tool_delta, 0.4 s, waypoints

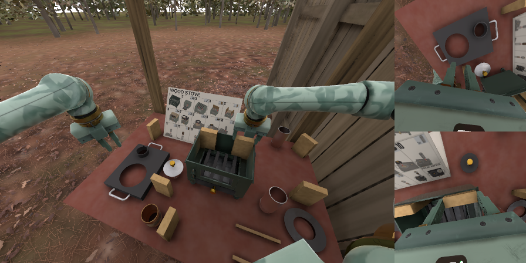R 197 392 375, 7 98 21, 95 0 -32, 75. L -297 355 307, 6 100 5, 81 -8 58, 22. Base. Head -17 43. Camera 597, 0 68 73, 100 0 0

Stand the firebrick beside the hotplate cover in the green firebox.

R499500501500500500514 L500495496500502506500 B500500500
